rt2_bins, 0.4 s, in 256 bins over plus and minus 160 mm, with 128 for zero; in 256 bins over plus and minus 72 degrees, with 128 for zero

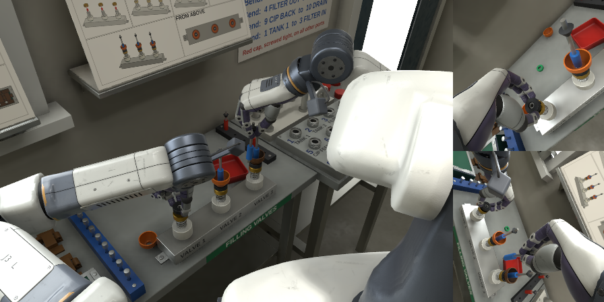R 534 48 1053, 24 6 -97, 20 97 11, 0, tips 15 41 124, 24 51 125, 6 53 125, -10 42 60, -21 40 54. L 459 211 927, 0 -1 -100, -88 -47 0, 23, tips 15 -24 124, 24 -62 125, 6 -62 125, -9 -40 58, -21 -40 53. Base. Camera -88 152 1484, 79 -6 -61, -8 -100 0

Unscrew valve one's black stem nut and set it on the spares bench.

0 128 128 128 128 128 128 255 128 128 128 128 128 128 128 128 128 128 128 128 128 128 128 128 128 138 128 128 131 234 128 128 128 128 128 128 128 128 128 127 127 127 128 128 128 128 128 128
